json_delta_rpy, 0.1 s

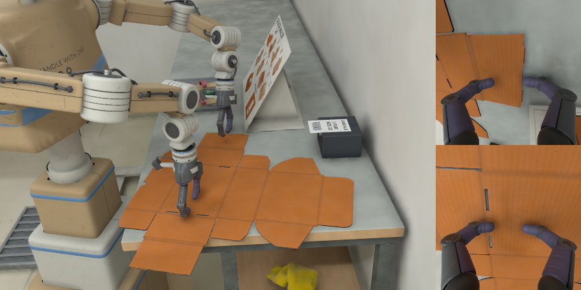R 391 -77 -1, 0 -3 -100, 0 100 -3, 43, tips 0 -31 129, 0 29 128. L 390 288 9, 0 -30 -95, 0 95 -30, 46, tips 0 32 130, 0 -30 131. Base. Camera 760 -977 726, -26 83 -49, 96 25 -8

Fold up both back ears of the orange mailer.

{"right": {"position": {"x": 0.1, "y": -0.1, "z": -0.3}, "grip": 0.37, "index": {"index_x": 0.0, "index_y": 1.0, "index_z": 1.2}}, "left": {"position": {"x": -0.1, "y": -2.0, "z": 0.2}}}
